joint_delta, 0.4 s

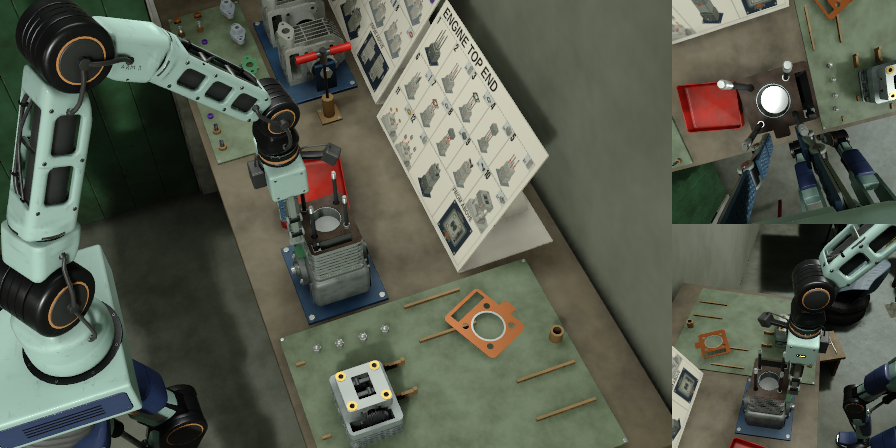R joints -36 22 -18 121 11 38 11, 409 143 177, 0 0 -100, 1 -100 0, 42. Torso joints 400. Base. Camera 258 -830 1469, 14 58 -80, 95 -31 -7

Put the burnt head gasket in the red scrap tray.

R503507504503505489496500
